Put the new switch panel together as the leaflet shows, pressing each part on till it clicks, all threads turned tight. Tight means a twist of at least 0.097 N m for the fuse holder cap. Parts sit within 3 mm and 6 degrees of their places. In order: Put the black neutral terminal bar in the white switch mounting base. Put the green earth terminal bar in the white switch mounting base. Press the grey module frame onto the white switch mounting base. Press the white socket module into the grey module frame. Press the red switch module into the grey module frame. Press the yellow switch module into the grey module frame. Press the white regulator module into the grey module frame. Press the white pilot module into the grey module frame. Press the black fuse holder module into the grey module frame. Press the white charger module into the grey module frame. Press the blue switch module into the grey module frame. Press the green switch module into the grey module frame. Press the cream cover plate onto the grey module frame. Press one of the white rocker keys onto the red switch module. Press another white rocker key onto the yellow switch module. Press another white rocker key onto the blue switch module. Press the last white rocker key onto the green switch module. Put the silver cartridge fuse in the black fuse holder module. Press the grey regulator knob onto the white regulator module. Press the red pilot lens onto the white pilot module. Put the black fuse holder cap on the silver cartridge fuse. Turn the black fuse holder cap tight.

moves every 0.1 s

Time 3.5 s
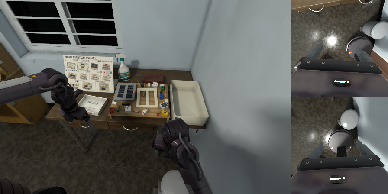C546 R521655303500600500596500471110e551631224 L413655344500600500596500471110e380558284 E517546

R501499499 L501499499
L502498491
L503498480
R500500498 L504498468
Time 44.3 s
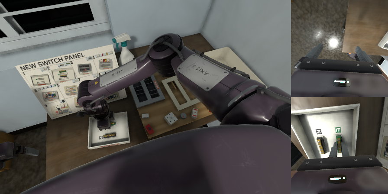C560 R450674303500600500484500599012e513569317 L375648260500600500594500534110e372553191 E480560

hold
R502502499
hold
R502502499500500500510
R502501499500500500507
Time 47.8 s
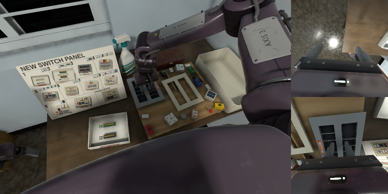C560 R498657346500600500406500466033e556545327 L375649259500600500594500534110e372553190 E480560

R501502499
R501504499
R501506499
R501507499
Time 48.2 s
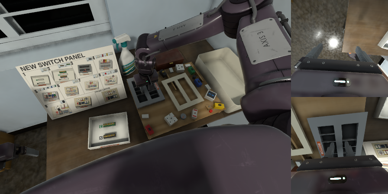C560 R498659346500600500406500466033e556546327 L375649259500600500594500534110e372553190 E480560

R501507500
R501505500
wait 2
R502500499
hold
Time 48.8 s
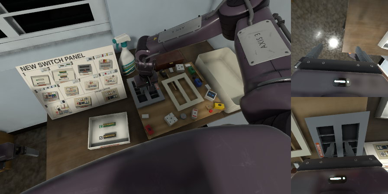C560 R498661346500600500406500466033e555547327 L375649259500600500594500534110e372553190 E480560

hold
hold
R501499499500500500466
hold
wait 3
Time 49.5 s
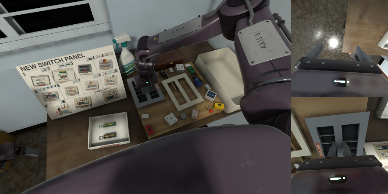C560 R498661346500600500406500466021e555547327 L375649259500600500594500534110e372553190 E480560

hold
hold
hold
R500489499
R499478495500501500500
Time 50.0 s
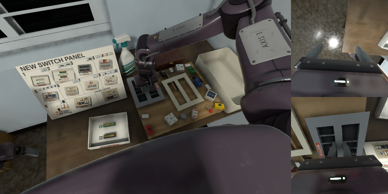C560 R498658345500600500406500466021e555546327 L375649259500600500594500534110e372553190 E480560

R492473483500507500500
R486475469500514500500
R479484458500524500500
R475494452500533500500e483507502
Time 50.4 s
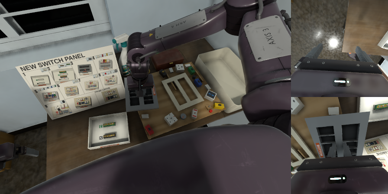C560 R490650331500600500400500495021e555543327 L374649259500600500594500534110e371553191 E480560

R472499453500538500500e475511502
R469499457500541500500e469515501
R466499462499542500500e465517499
R464500466500541500500e462517497
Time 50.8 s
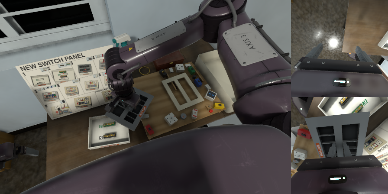C560 R475649313501600500416500554021e543549327 L375648259500600500594500534110e372553190 E480560

R461500468500540501500e460516494
R458499469500540501500e454507490
R456502470500539500500e450507485
R457508471500536500500e451510481
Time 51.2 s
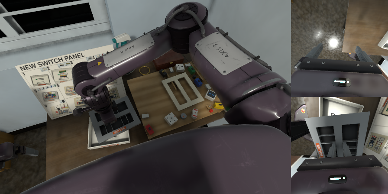C560 R456650299501600500461500592021e523554323 L375648259500600500594500534110e372553190 E480560

R467519479500527501500e462516482
R481530488500517501500e477522486
R493529495500509501500e488520491
R500521499e495514495
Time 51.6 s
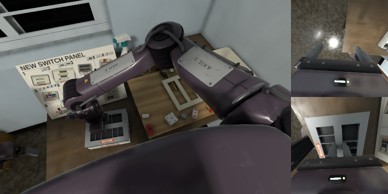C560 R448662295500600500484500599021e512561317 L375648259500600500594500534110e372553191 E480560

R502511500e496505497
Re496500498
hold
hold
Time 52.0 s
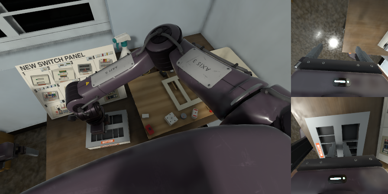C560 R448664295500600500483500599021e511562316 L375648259500600500594500534110e372553191 E480560

R502500500
R502502500500501500500
R502502500
R501501500
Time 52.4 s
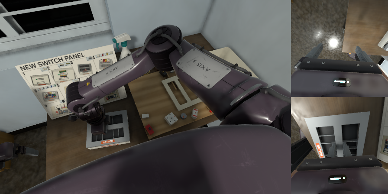C560 R448665295500600500484500599021e511563316 L375648259500600500594500534110e372553191 E480560

R501502500
R501504499
R501506499
R501507499
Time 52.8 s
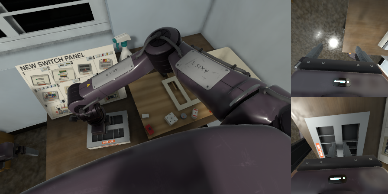C560 R448667295500600500484500599021e511564316 L375648259500600500594500534110e372553191 E480560

R501508499
R502511499
R502511499
hold
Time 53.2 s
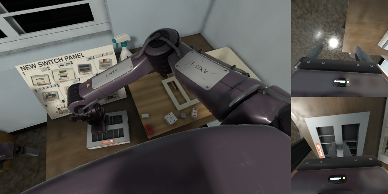C560 R447667296500600500484500599021e510565316 L374648260500600500594500534110e371553192 E480560

R502506499
R502502499
R502501499
hold
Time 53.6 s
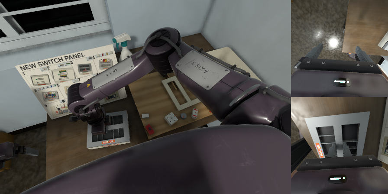C560 R448667295500600500484500599021e511564316 L375648259500600500594500534110e372553191 E480560

hold
hold
R501500499500500500510
R501500499500500500507
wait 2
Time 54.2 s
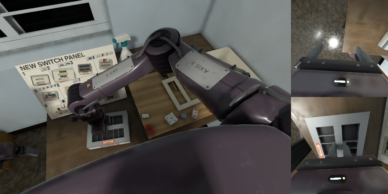C560 R448667295500600500484500599025e511564316 L375648259500600500594500534110e372553191 E480560

hold
R502499500
hold
hold
hold
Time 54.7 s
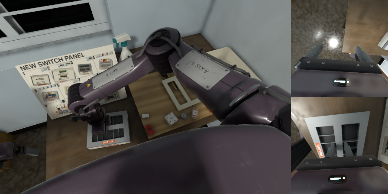C560 R448667295500600500484500599028e511564316 L375648259500600500594500534110e372553191 E480560

R501488499500500500529
R502477500
R510469508500502500500
R520468517500505500500
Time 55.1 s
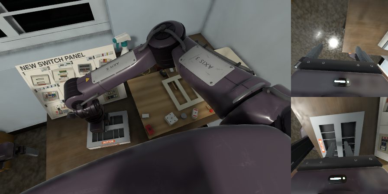C560 R450658297500600500485500599036e514560318 L375648259500600500594500534110e372553191 E480560

R532477528500509500500
R541489535500513500500e542490517
R544496539500517500500e545494514
R545499539500519500500e546498510
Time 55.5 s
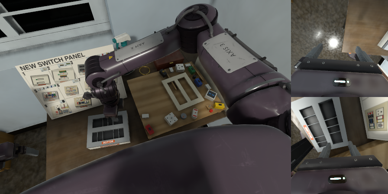C560 R466652311500600500505500600057e532555326 L375648259500600500594500534110e372553191 E480560

R545500539500520500500e546498507 Le499500502
R545500539500522500500e543497504
R545500539500523500500 Le499503502
R544499539500524500500
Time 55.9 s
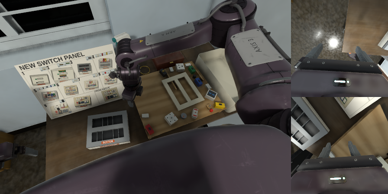C560 R485651329500600500537500593057e553553327 L375647259500600500594500534110e372553190 E480560

R544499539500524500500
R545500539500525500500
R545499539500525500500
R545500539500525500500
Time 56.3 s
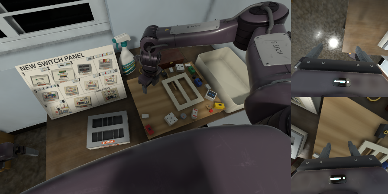C560 R505652346500600500569500572057e569554324 L374648259500600500594500534110e372553190 E480560

R544500539500524500500
R544500539500523499500e513497495
R545499539501522499500
R544499539501521500500
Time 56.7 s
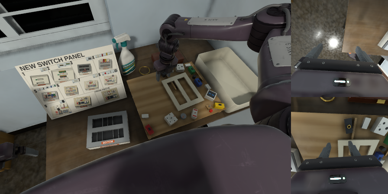C560 R524652364500600500590500543057e577554322 L374648259500600500594500534110e371553190 E480560

R544499539500520500500
R543499538500517500500
R539500534501514500500
R533502528501511500500
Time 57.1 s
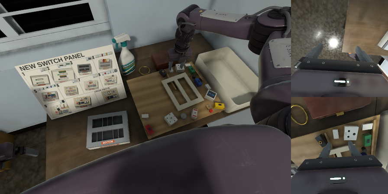C560 R543652381500600500599500517057e577555321 L374648259500600500594500534110e371553190 E480560

R524505520500507500500
R515507512
R507504505501501499500
hold
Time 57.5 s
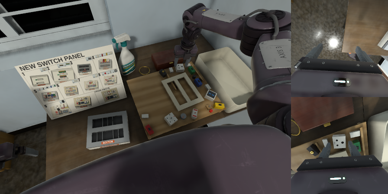C560 R550654387500600500599500510057e574557322 L374648259500600500594500534110e371553190 E480560

R500499499
hold
R500500499
R501502499
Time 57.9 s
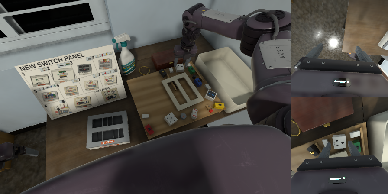C560 R550654388500600500600500510057e574557323 L374648259500600500594500534110e371553190 E480560

R501504499
R500507499
R500510499
R501509499
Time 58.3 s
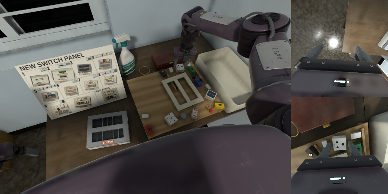C560 R550658388500600500599500510057e572559323 L374648259500600500594500534110e371553190 E480560

R501507499
hold
hold
hold
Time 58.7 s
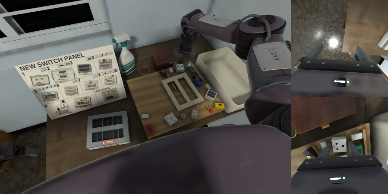C560 R550660388500600500599500510057e572560323 L374648259500600500594500534110e371553190 E480560

hold
hold
R500499498
hold
R501499498
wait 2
R500499499500501501460
R500499499500501501460
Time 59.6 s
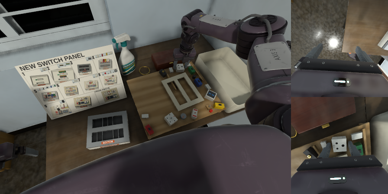C560 R550660388500600500600500509057e572560323 L374648259500600500594500534110e371553190 E480560

R501500498500500500460
hold
hold
R501499499500500500460
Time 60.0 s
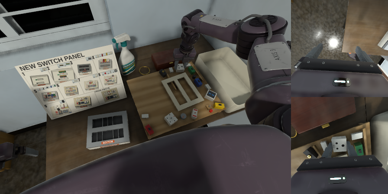C560 R550660387500600500600500509044e572560323 L374648259500600500594500534110e371553190 E480560

R501499499500500500490
R500499499500500500490
R500499499500500500490
hold
hold
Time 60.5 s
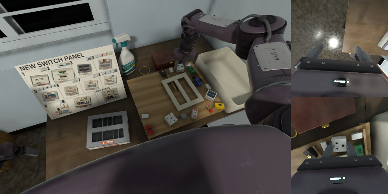C560 R550660388500600500600500509043e572560323 L374648259500600500594500534110e371553190 E480560

hold
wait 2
R499488498e500491500
R496476495
R485473486500496500500
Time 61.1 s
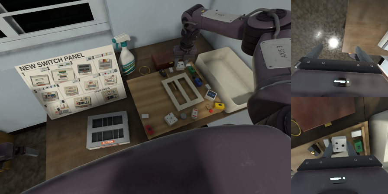C560 R548653386500600500599500510043e574557322 L374648259500600500594500534110e371553190 E480560

R471477475500492500500
R461485468500489500500
R454494464500485500500
R451499462500482500500e490496505
